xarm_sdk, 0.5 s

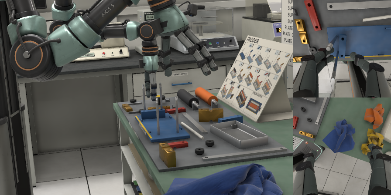R 489 -280 1136, 31 7 -95, 67 -72 17, 126, tips 0 -75 146, 12 74 147, -12 74 147. L 326 341 933, 0 0 -100, 24 -97 0, 40, tips 0 29 145, 12 -28 147, -12 -28 147. Base. Camera 548 -1378 1332, -14 96 -23, 99 13 -5
right.set_servo_cartesian([489.0, -279.7, 1135.6, 170.0, -15.3, 45.8])
right.set_gripper_position(850)
right.move_thumb(0.0, -75.0, 145.5)
right.move_index(11.5, 73.7, 146.7)
right.move_middle(-11.5, 73.7, 146.7)
left.set_servo_cartesian([326.2, 341.2, 932.5, 179.8, 0.2, 13.7])
left.set_gripper_position(268)
left.move_thumb(0.0, 29.0, 145.4)
left.move_index(11.5, -27.9, 146.9)
left.move_middle(-11.5, -27.9, 146.9)
base.move(0.0, 0.0, 0.0)

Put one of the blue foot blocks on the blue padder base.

right.set_servo_cartesian([488.9, -279.5, 1135.7, 170.0, -15.4, 45.8])
right.move_thumb(0.0, -74.9, 145.6)
right.move_index(11.5, 73.6, 146.8)
right.move_middle(-11.5, 73.6, 146.8)
left.set_servo_cartesian([325.8, 340.8, 883.8, 179.9, 0.0, 13.7])
left.set_gripper_position(267)
left.move_thumb(0.0, 29.1, 145.4)
left.move_index(11.5, -28.0, 146.9)
left.move_middle(-11.5, -28.1, 146.8)
base.move(0.0, -0.1, 0.0)
